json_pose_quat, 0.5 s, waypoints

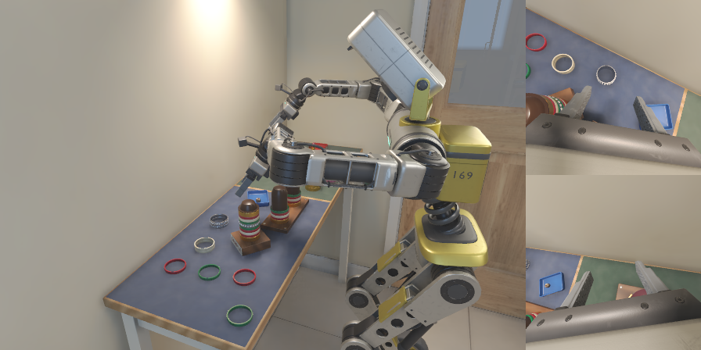R 540 -379 195, 66 13 -74, 21 -98 1, 76. L 534 49 130, 58 5 -81, 8 -100 0, 76. Base. Camera 190 1043 640, 24 -88 -41, -97 -25 -3
{"right": {"position": [0.540, -0.379, 0.195], "rotation": [0.034, -0.929, -0.097, -0.356], "gripper": 0.076}, "left": {"position": [0.534, 0.049, 0.130], "rotation": [0.013, -0.951, -0.040, -0.307], "gripper": 0.076}, "base": [0.000, 0.000, 0.000]}

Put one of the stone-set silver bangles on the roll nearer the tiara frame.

{"right": {"position": [0.540, -0.380, 0.195]}, "left": {"position": [0.615, 0.076, 0.051], "rotation": [0.026, -0.953, -0.079, -0.290]}}
